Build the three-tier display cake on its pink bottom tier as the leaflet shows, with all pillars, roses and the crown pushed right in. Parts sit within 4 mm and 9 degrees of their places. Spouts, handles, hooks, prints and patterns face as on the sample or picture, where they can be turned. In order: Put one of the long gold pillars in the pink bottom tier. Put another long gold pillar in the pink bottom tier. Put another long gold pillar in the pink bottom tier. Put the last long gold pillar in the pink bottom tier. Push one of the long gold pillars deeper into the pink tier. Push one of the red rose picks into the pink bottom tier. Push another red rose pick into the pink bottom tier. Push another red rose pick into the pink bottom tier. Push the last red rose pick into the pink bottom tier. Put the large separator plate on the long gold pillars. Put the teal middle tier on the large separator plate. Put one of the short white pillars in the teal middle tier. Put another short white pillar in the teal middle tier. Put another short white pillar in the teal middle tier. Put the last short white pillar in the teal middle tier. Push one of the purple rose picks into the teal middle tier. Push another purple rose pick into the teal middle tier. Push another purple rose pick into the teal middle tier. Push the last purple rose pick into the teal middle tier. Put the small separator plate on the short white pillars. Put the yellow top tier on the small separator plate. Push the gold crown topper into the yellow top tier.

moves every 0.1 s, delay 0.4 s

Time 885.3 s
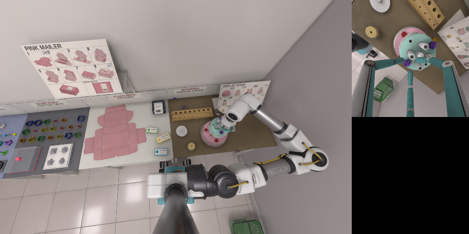C565 R574701332509599509594489533036t500475699i521512699m479512700e638640280

R459528551497500499500
R459530550497500499500
R460532549496500499500
R460533548496500499500
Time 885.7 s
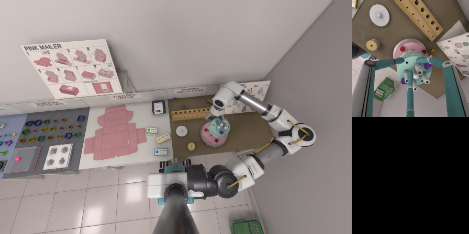C565 R561706349510599504594489533036t500475699i522512699m479512700e626635302

R461535547497500499500
R461536547497500499500e450515540
R462538546497500499500
R462539546497500499500
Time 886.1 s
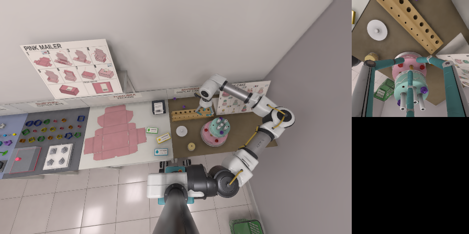C565 R548716365512599499594489533036t500475699i522512699m479512700e611637320

R463541545497500498500
R464542544498501498500
R465544542498501499500
R467545540498500499500
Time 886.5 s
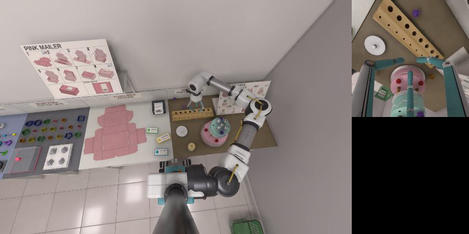C565 R536728380513599493594490534036t500475699i522512699m479512700e593643333

R470546536498500499500
R475544530
R482538521500500499500
R490528512
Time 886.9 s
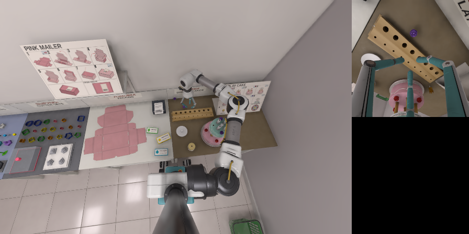C565 R525743395515598489594490533036t500475699i522512699m479512700e572653341

R495516505
hold
hold
R500499499500500500500
